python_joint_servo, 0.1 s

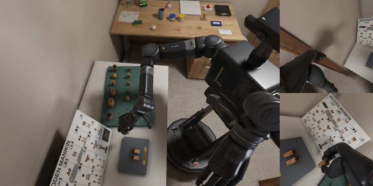R joints 81 26 -93 88 44 -67 73, 582 -78 148, 5 0 -100, 100 1 5, 15, tips 15 30 124, 24 60 125, 6 61 125, -10 43 56, -22 42 51. L joints 124 47 -79 99 81 -115 74, 434 264 527, 0 0 -100, -87 -50 0, 96, tips 15 12 123, 21 -106 124, 4 -106 125, -13 -107 122, -28 -104 102. Torso joints 385. Base. Camera 649 271 1050, -22 -51 -83, -91 41 -1
right.servo_j([1.420, 0.459, -1.629, 1.536, 0.767, -1.162, 1.268])
right.gripper.move(0.015)
right.move_thumb(0.015, 0.030, 0.124)
right.move_index(0.024, 0.060, 0.125)
right.move_middle(0.006, 0.061, 0.125)
right.move_ring(-0.010, 0.043, 0.056)
right.move_little(-0.022, 0.042, 0.051)
left.servo_j([2.172, 0.815, -1.377, 1.732, 1.417, -2.015, 1.290])
left.gripper.move(0.096)
left.move_thumb(0.015, 0.012, 0.123)
left.move_index(0.021, -0.106, 0.124)
left.move_middle(0.004, -0.106, 0.125)
left.move_ring(-0.013, -0.107, 0.122)
left.move_little(-0.028, -0.104, 0.102)
torso.move(0.385)
base.move(0.000, 0.000, 0.000)

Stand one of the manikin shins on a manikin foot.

right.servo_j([1.400, 0.302, -1.621, 1.391, 0.756, -1.144, 1.250])
right.gripper.move(0.000)
right.move_thumb(0.016, 0.046, 0.119)
right.move_index(0.022, 0.053, 0.122)
right.move_middle(0.006, 0.053, 0.122)
right.move_ring(-0.011, 0.042, 0.056)
right.move_little(-0.022, 0.042, 0.050)
